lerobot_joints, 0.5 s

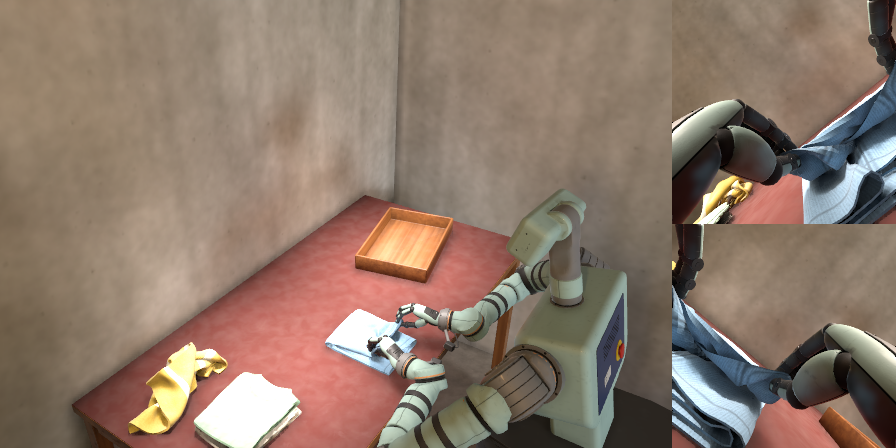R joints 45 45 -65 126 -13 -85 116, 507 -73 50, 72 20 -66, 67 6 74, 0, tips 12 37 102, 14 48 105, 3 48 105. L joints 47 44 -67 125 -12 -86 117, 508 63 51, 72 -21 -66, -66 6 -74, 0, tips 13 -36 103, 16 -48 105, 3 -47 105. Torso joints 178. Base. Camera -127 1127 1151, 50 -71 -50, -82 -57 -2
{"right_j1.pos": 44.9, "right_j2.pos": 45.4, "right_j3.pos": -65.4, "right_j4.pos": 125.9, "right_j5.pos": -13.0, "right_j6.pos": -84.5, "right_j7.pos": 115.8, "right_grip.pos": 0, "right_thumb_x.pos": 11.5, "right_thumb_y.pos": 36.9, "right_thumb_z.pos": 102.2, "right_index_x.pos": 13.8, "right_index_y.pos": 48.5, "right_index_z.pos": 104.9, "right_middle_x.pos": 2.7, "right_middle_y.pos": 48.2, "right_middle_z.pos": 104.7, "left_j1.pos": 46.5, "left_j2.pos": 44.2, "left_j3.pos": -66.7, "left_j4.pos": 125.0, "left_j5.pos": -12.4, "left_j6.pos": -85.6, "left_j7.pos": 116.5, "left_grip.pos": 0, "left_thumb_x.pos": 13.4, "left_thumb_y.pos": -35.7, "left_thumb_z.pos": 102.7, "left_index_x.pos": 16.4, "left_index_y.pos": -48.3, "left_index_z.pos": 105.2, "left_middle_x.pos": 3.4, "left_middle_y.pos": -47.1, "left_middle_z.pos": 105.1, "t1.pos": 177.6, "forward.pos": 0.0, "left.pos": 0.0, "turn_left.pos": 0.0}

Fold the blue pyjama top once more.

{"right_j1.pos": 42.9, "right_j2.pos": 45.1, "right_j3.pos": -66.4, "right_j4.pos": 126.1, "right_j5.pos": -15.6, "right_j6.pos": -84.8, "right_j7.pos": 116.5, "right_grip.pos": 0, "right_thumb_x.pos": 15.2, "right_thumb_y.pos": 53.4, "right_thumb_z.pos": 94.5, "right_index_x.pos": 16.4, "right_index_y.pos": 32.9, "right_index_z.pos": 98.4, "right_middle_x.pos": 3.7, "right_middle_y.pos": 42.0, "right_middle_z.pos": 101.5, "left_j1.pos": 44.5, "left_j2.pos": 43.8, "left_j3.pos": -67.7, "left_j4.pos": 125.2, "left_j5.pos": -15.0, "left_j6.pos": -85.9, "left_j7.pos": 117.2, "left_grip.pos": 0, "left_thumb_x.pos": 15.5, "left_thumb_y.pos": -53.4, "left_thumb_z.pos": 93.7, "left_index_x.pos": 16.5, "left_index_y.pos": -33.3, "left_index_z.pos": 98.8, "left_middle_x.pos": 3.6, "left_middle_y.pos": -39.7, "left_middle_z.pos": 101.7, "t1.pos": 177.6, "forward.pos": 0.1, "left.pos": 0.0, "turn_left.pos": 0.0}
